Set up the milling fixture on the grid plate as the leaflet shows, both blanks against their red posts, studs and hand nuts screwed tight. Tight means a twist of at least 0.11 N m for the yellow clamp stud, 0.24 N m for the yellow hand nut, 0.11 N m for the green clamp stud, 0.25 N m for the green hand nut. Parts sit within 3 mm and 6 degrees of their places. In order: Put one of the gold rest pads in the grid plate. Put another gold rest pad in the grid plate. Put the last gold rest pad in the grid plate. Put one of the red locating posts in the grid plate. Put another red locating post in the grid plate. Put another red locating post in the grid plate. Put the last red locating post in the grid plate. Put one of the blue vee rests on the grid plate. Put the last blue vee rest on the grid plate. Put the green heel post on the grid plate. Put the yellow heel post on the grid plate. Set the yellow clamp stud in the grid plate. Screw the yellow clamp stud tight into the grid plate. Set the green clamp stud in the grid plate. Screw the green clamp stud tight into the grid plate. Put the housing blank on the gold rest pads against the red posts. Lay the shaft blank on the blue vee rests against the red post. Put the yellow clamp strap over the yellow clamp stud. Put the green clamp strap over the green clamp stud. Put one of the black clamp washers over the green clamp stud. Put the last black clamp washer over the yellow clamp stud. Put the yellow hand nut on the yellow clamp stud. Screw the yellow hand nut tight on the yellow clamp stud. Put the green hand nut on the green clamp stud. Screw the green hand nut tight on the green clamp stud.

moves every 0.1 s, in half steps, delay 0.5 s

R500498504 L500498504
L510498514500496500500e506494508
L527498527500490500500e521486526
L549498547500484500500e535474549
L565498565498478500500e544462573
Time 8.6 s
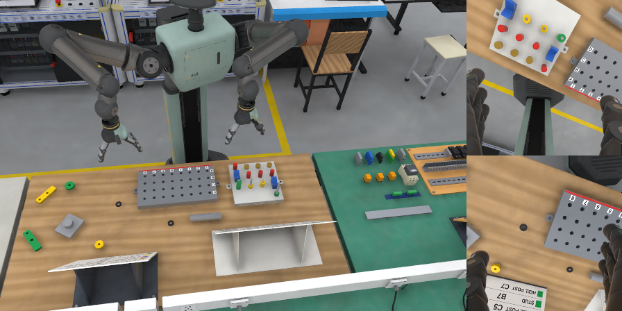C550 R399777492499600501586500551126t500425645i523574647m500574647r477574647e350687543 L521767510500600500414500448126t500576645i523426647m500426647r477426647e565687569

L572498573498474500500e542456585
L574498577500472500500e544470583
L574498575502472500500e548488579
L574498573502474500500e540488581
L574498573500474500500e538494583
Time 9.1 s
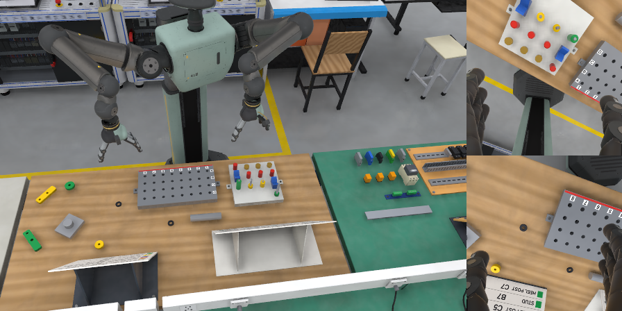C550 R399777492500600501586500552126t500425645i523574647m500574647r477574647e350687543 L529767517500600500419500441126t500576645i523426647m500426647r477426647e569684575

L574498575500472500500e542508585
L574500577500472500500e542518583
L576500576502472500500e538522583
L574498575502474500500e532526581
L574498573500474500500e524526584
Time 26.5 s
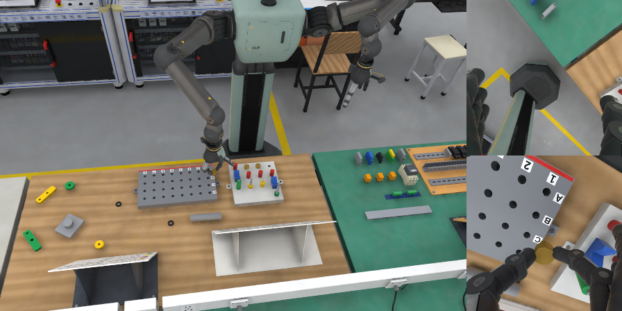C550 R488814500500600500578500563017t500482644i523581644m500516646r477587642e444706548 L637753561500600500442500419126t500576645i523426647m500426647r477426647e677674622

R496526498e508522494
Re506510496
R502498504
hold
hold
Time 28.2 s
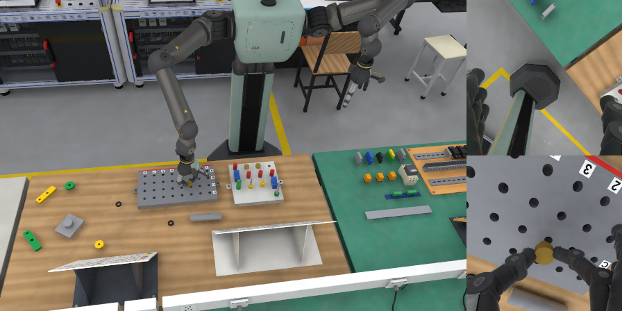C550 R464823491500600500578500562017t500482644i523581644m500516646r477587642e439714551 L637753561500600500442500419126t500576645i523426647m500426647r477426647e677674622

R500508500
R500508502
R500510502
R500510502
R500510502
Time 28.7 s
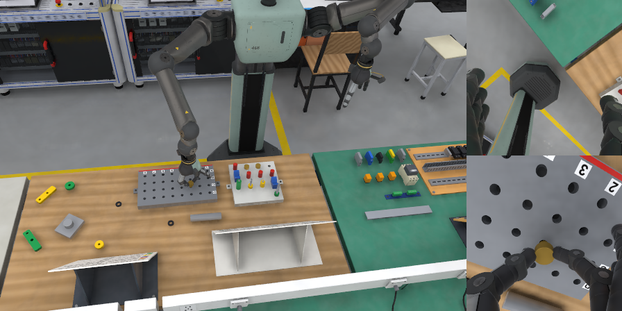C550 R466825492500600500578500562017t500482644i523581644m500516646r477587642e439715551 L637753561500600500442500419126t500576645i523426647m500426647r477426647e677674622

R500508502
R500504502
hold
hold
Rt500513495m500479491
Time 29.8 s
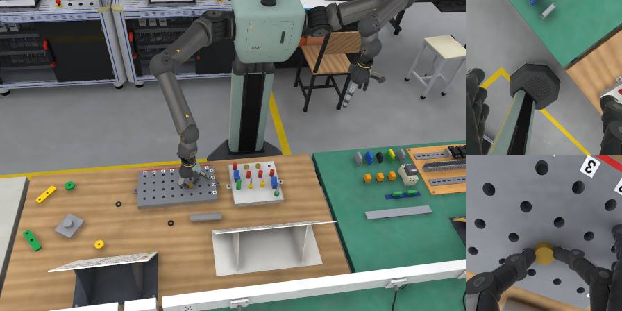C550 R466829492500600500578500562018t500481644i523581644m500517646r477587642e440718550 L637753561500600500442500419126t500576645i523426647m500426647r477426647e677674622

Rt500494500i500510494m500507500r500507495
Rt500494500i500513492m500507500r500511492
Rt500497500i500513492m500506500r500511491
Ri500512491m500505501r500509493
Rt500500501i500509493r500507495
Ri500504496m500502501
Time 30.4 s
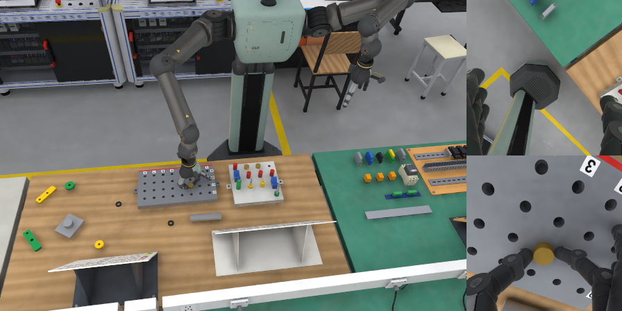C550 R466829492500600500578500563025t500478644i523581644m500520646r477587641e440718550 L637753561500600500442500419126t500576645i523426647m500426647r477426647e677674622

Ri500504496
R500490502i500503497r500501499
R500468502t500502499m500498499
R514452508t500501500m500498500r500502498
R546456521m500498500
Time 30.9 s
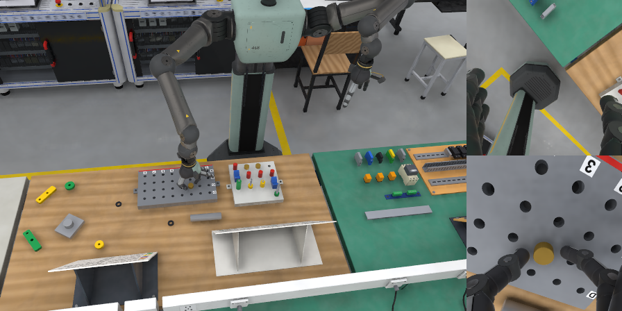C550 R466829492500600500578500562035t500474645i523599633m500526646r477602630e440718550 L637753561500600500442500419126t500576645i523426647m500426647r477426647e677674622

R575468532t500499500e514480492
R589478540e526488485
R595482542502500500500e534494481
R591486540e538494479
R593488542t500499500m500501500
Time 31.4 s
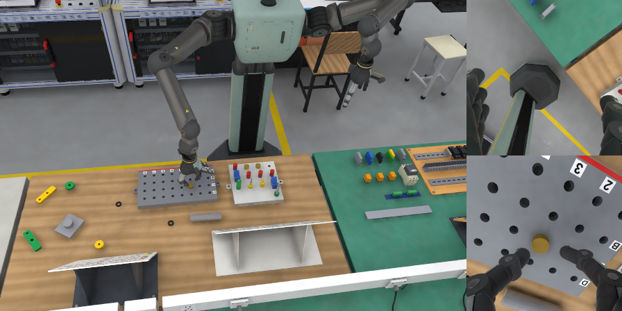C550 R468822493500600499578500562033t500474645i523602630m500526646r477601631e438715551 L637753561500600500442500419126t500576645i523426647m500426647r477426647e677674622

R593490542
R593492542
R593494542
R591498542502502498500t500499500
R593502542e566508479
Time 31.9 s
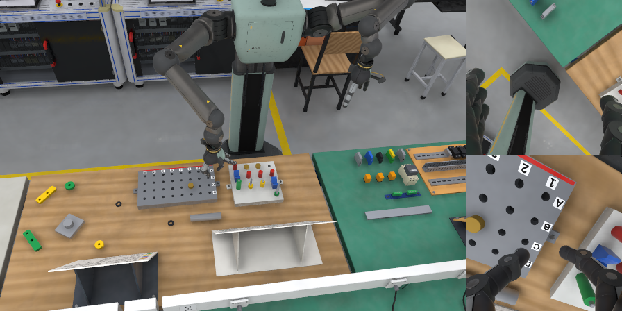C550 R492817503500600500578500562034t500474645i523602630m500525647r477601631e444711548 L637753561500600500442500419126t500576645i523426647m500426647r477426647e677674622

R593504542e572504479
R593502542
R583506538
R559518531
R534518517
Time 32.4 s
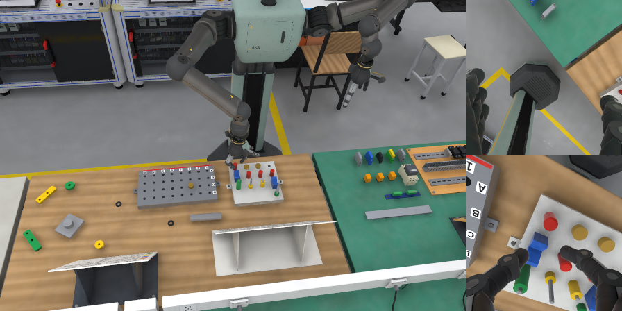C550 R518816514500600500579500562035t500473645i523602630m500526647r477601631e457712542 L637753561500600500442500419126t500576645i523426647m500426647r477426647e677674622

R514510508
hold
hold
hold
hold
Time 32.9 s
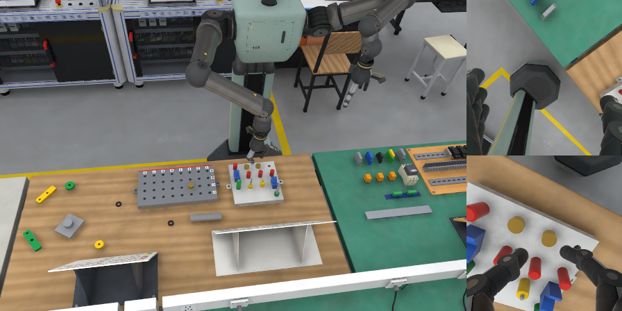C550 R539819523499600500579500562036t500472645i523602629m500526647r477601631e474715537 L638754561500600500442500419126t500576645i523426647m500426647r477426647e677674622

hold
R496500500
R494500500
hold
hold
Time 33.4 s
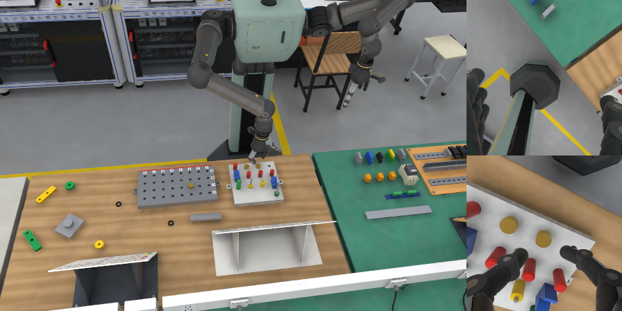C550 R540820523500600500579500562036t500472645i523602629m500526647r477601631e476717537 L637753561500600500442500419126t500576645i523426647m500426647r477426647e677674622

hold
R500518502
R500540502t500502500m500498500r500502498
R498544500t500505500m500495500
R498536500t500509500m500491500
R498520502t500511500m500489500
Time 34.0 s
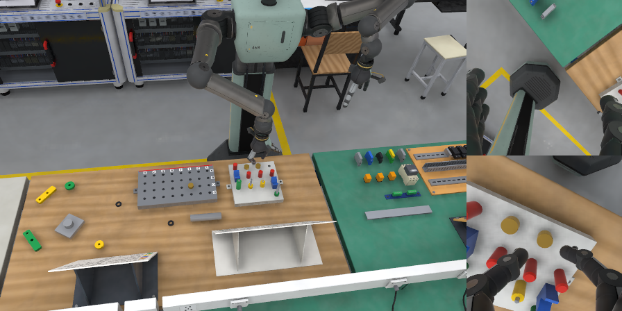C550 R540820523500600500579500562036t500472645i523602629m500526647r477601631e476717537 L637753561500600500442500419126t500576645i523426647m500426647r477426647e677674622

Rt500502499m500497499
Rt500509497i500497503m500486495r500501499
Rt500516493i500494505m500474488r500498502
Rt500522490m500467483r500495504
Ri500494505r500493505
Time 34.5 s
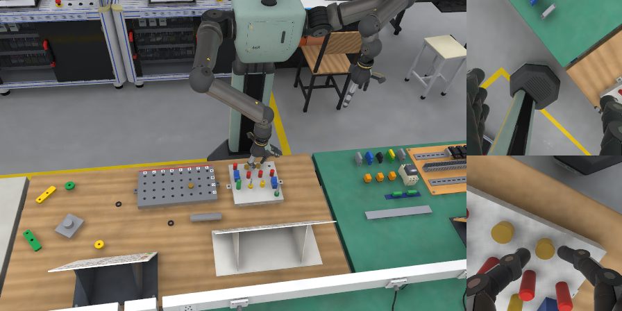C550 R540829523500600501579500562028t500476645i523602629m500522647r477600631e478722537 L637753561500600500442500419126t500576645i523426647m500426647r477426647e677674622

R498496502t500522490i500494505m500468483r500493505
R498482502i500493505r500493505
R496464500i500494504r500493504
R492444500e490462498
R480430496i500495503r500496502
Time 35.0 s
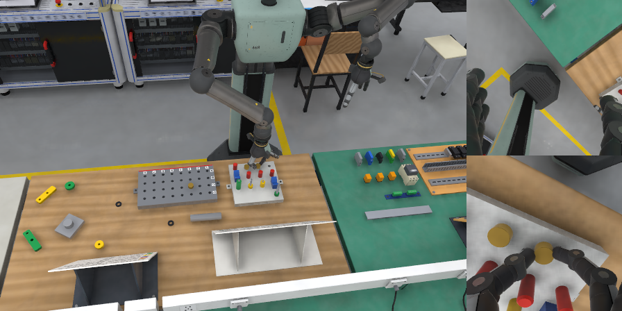C550 R540830523500600501578500562017t500481644i523597634m500516646r477598634e478723537 L637753561500600500442500419126t500576645i523426647m500426647r477426647e677674622

R450444487i500495503r500495503
R417466476r500494503
R399482470
R397486470i500497501e430482521
R399492470r500497501
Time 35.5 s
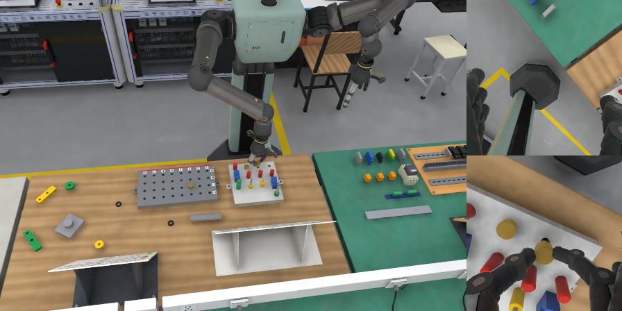C550 R539823523500600500578500562017t500481644i523589640m500516646r477586641e476718537 L637754561500600500442500419126t500576645i523426647m500426647r477426647e677674622

R401494472
R397498472500500502500i500496502
R397502470
R399506470498500502500
R401508472e459498525
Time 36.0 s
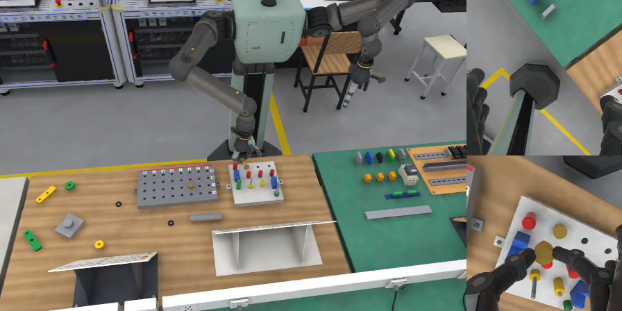C550 R518814516500600501579499562017t500481644i523584643m500516646r477580644e458711542 L637753561500600500442500419126t500576645i523426647m500426647r477426647e677674622

R405514472e468500521
R417520476
R446534485
R476540494
R494526500
